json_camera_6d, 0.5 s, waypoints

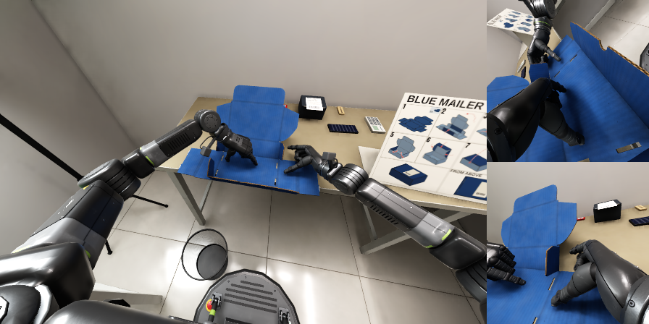R 178 -13 640, -75 16 64, 26 -82 51, 71, tips 15 -12 123, 15 105 124, 6 43 75, -10 41 66, -22 39 60. L -4 -2 656, 5 54 84, -98 -12 13, 71, tips 15 13 122, 15 -103 124, 6 -44 75, -10 -40 66, -21 -39 59. Base. Head 10 43. Camera 1310, -2 -65 -76
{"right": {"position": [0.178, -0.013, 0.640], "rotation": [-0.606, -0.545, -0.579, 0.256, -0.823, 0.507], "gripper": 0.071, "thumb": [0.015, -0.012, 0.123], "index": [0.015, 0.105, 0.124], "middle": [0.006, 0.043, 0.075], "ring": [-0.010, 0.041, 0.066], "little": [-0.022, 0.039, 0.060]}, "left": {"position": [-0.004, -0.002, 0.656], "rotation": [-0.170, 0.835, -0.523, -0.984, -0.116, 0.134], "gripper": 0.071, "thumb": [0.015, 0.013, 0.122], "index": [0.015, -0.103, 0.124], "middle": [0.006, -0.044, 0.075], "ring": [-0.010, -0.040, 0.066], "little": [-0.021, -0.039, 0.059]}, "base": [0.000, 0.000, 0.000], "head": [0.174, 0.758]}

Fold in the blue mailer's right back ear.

{"right": {"position": [0.135, -0.017, 0.644], "rotation": [-0.627, -0.531, -0.570, 0.265, -0.834, 0.485], "gripper": 0.067, "thumb": [0.015, -0.009, 0.124], "index": [0.015, 0.103, 0.125], "middle": [0.006, 0.043, 0.075], "ring": [-0.010, 0.041, 0.066], "little": [-0.021, 0.039, 0.060]}, "left": {"position": [-0.007, 0.006, 0.664], "rotation": [-0.170, 0.830, -0.531, -0.985, -0.121, 0.127], "gripper": 0.056, "thumb": [0.017, 0.008, 0.123], "index": [0.016, -0.092, 0.127], "middle": [0.006, -0.044, 0.075], "ring": [-0.010, -0.040, 0.066], "little": [-0.021, -0.039, 0.059]}, "base": [0.000, 0.000, 0.000], "head": [0.176, 0.758]}
